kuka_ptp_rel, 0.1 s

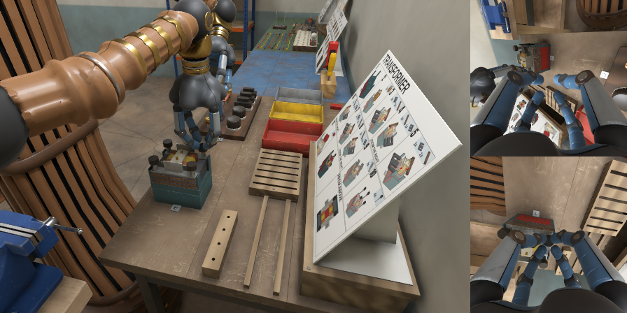R joints 34 65 -96 120 65 -98 116, 508 -21 161, 0 -1 -100, 87 -49 1, 19, tips 0 -19 178, 20 0 179, 0 20 178, -20 0 179. L joints 89 71 -112 134 92 -54 -2, 441 173 205, 6 -70 -71, -75 44 -50, 35, tips 0 28 179, 27 0 179, 0 -28 179, -28 0 178. Torso joints 471. Base. Camera 788 -573 542, -27 77 -58, 95 32 0

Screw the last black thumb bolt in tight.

R: PTP_REL {A1 -0.07, A2 1.56, A3 -0.96, A4 0.04, A5 0.98, A6 1.68, A7 -10.31}
R: GRIP(20.7)
L: GRIP(36.0)
